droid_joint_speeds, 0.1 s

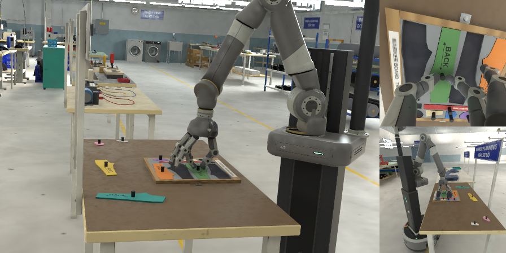R joints 56 17 -14 138 8 27 -50, 200 -340 40, 5 -4 -100, 76 -64 7, 12, tips 0 -19 176, 30 95 176, 0 16 178, -30 95 176. Torso joints 747. Base. Camera 1814 552 524, -85 -49 -19, -51 86 6

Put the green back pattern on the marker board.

[0.00, 0.00, 0.00, 0.00, 0.00, 0.00, 0.00, 0.87, 0.000, -0.027, 0.000, 0.000, 0.045, -0.020, 0.000, 0.032, 0.000, 0.000, 0.045, -0.020, 0.000, 0.000, 0.000, 0.00]
